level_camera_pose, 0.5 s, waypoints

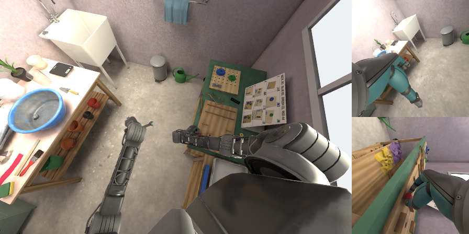R 177 943 219, 72 64 -25, 33 0 95, 7, tips 15 31 124, 17 61 125, 6 44 72, -10 40 64. L -230 690 205, 0 100 0, 67 0 -74, 96, tips 15 12 123, 21 -106 124, 4 -106 125, -13 -107 122. Base. Camera 971, 0 93 36, 100 0 0
R544736305572564475533500595007t500500500i500500500m500500500r500500500 L442673301500600500567500426096t500500500i500500500m500500500r500500500 B500500500

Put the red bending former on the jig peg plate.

R544724305572564475533500595000t503526490i504474488m500500495r500501495
